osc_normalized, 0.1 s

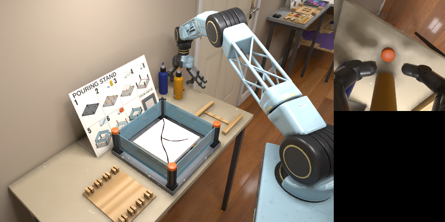R 634 -649 47, -2 7 -100, -99 -13 1, 42, tips 0 -34 158, 30 122 159, 0 32 160, -30 121 160. Base. Camera 251 622 897, 27 -73 -62, -94 -35 0

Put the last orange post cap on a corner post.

[0.001, -0.003, -0.041, -0.006, -0.002, 0.000, 0.45, 0.000, 0.000, 0.000, 0.000, 0.000, 0.000, 0.000, 0.000, 0.000, 0.000, 0.000, 0.000, 0.000, 0.000, 0.000]
